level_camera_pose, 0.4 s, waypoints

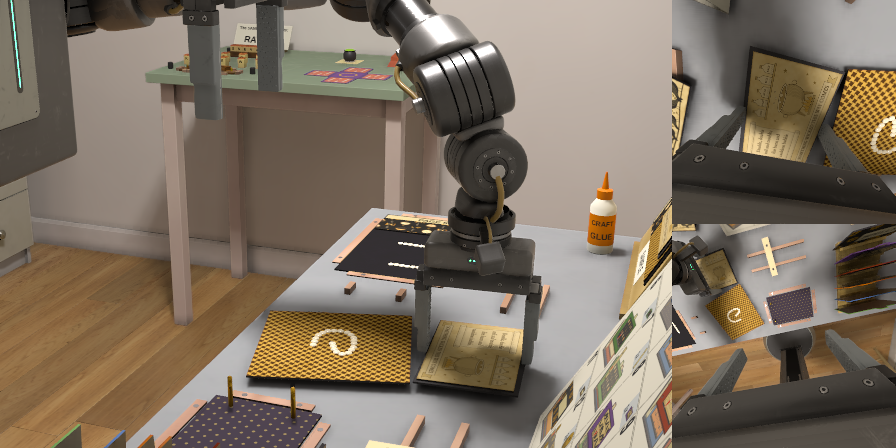R -79 159 802, 0 100 0, -34 0 -94, 110. L 152 470 956, 0 100 0, -96 0 27, 102. Base. Camera 493, 0 33 95, 100 0 0
R480540451500600500466500406110 L538617489500600500404500527102 B500500500

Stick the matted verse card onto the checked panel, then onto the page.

L538617489500600500404500527094
